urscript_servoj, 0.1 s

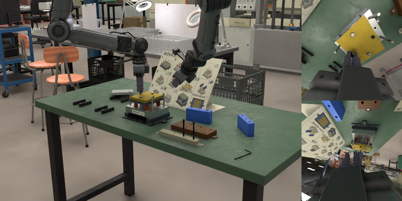R joints -55 40 -11 115 -17 0 151, 155 -184 202, 47 61 -63, -88 27 -38, 13. L joints -14 13 -54 101 23 -81 -33, 202 30 138, 1 0 -100, -91 -42 0, 9. Torso joints 766. Base. Camera -1356 -894 622, 84 47 -29, 48 -88 -2
servoj([-0.9601, 0.6904, -0.1968, 2.0017, -0.3035, 0.0086, 2.6292]) # right
rq_move(219) # right
servoj([-0.2364, 0.2327, -0.9368, 1.7586, 0.3934, -1.4164, -0.5736]) # left
rq_move(232) # left
set_torso([0.766])
set_base([0.000, 0.000, 0.0000])

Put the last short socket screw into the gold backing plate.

servoj([-0.2385, 0.2285, -0.9323, 1.7486, 0.3899, -1.4077, -0.5747]) # left
rq_move(255) # left
set_base([0.000, 0.000, 0.0001])
